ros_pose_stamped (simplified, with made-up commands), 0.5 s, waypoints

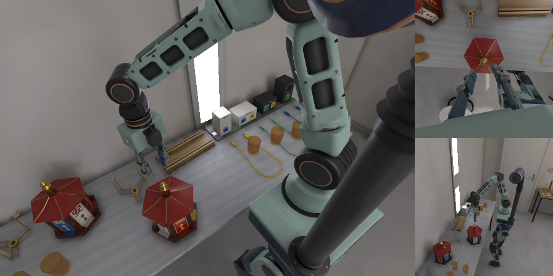R 326 324 352, 0 0 -100, 32 -95 0, 46. Base. Camera -113 389 873, 61 -34 -71, -54 -84 -7
pose: {position: {x: 0.3260, y: 0.3243, z: 0.3522}, orientation: {x: -0.987, y: -0.162, z: 0.001, w: 0.001}}
gripper: {position: 0.0457}
base: {forward: 0.0000, left: 0.0000, turn_left: 0.000}

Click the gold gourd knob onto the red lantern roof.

pose: {position: {x: 0.3270, y: 0.3241, z: 0.3535}, orientation: {x: -0.987, y: -0.162, z: 0.001, w: 0.002}}
base: {forward: -0.0002, left: 0.0000, turn_left: 0.000}
